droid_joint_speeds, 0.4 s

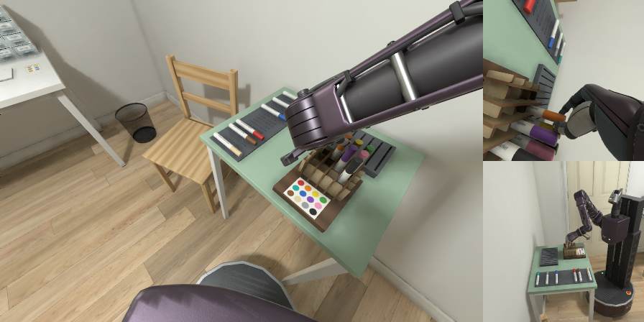R joints 147 8 -137 130 75 -77 78, 449 -122 140, 19 -76 -63, 97 24 0, 5, tips 13 27 104, 13 52 105, 6 38 55, -8 35 48, -18 35 44. Torso joints 496. Base. Camera 123 20 410, 59 17 -79, 28 -96 0

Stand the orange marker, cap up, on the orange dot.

[-0.02, -0.01, -0.01, 0.00, -0.02, 0.00, 0.02, 0.88, 0.001, -0.024, 0.005, -0.003, 0.027, 0.006, 0.000, 0.000, 0.000, 0.000, 0.000, 0.000, 0.000, 0.000, 0.000, 0.000, 0.000, 0.000, 0.000]
